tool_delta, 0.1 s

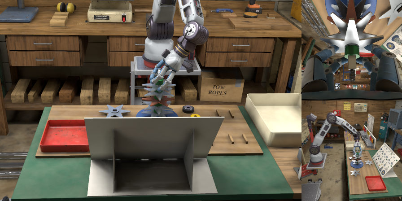R 42 657 1412, -58 82 -4, 7 0 -100, 60, tips 19 -37 146, 18 38 146, -18 15 142, -18 -15 142. Base. Camera 844, 1 47 89, 100 -3 0

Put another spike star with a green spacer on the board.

R493500491500500500485t500517497i500475495m500500500r500500500
